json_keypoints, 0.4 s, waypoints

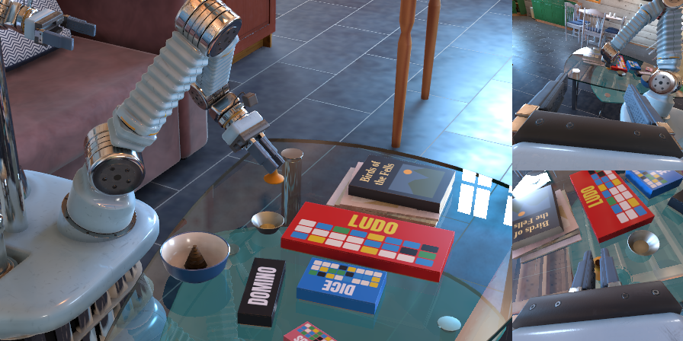R 317 -442 94, -14 -79 -60, -99 17 0, 14. L 369 95 288, 11 -98 -16, -99 -11 1, 94. Camera -1182 -1134 984, 79 39 -48, 44 -90 0
{"right": {"points": [333.6, -347.0, 166.0, 334.1, -444.7, 94.4, 300.5, -439.0, 94.4]}, "left": {"points": [355.3, 213.0, 307.0, 311.9, 88.9, 288.1, 425.2, 101.8, 287.0]}}

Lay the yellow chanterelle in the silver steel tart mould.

{"right": {"points": [286.7, -386.5, 157.9, 253.8, -479.5, 87.7, 225.4, -463.9, 87.8]}, "left": {"points": [355.1, 212.9, 307.1, 311.8, 88.8, 288.0, 425.0, 101.8, 287.1]}}
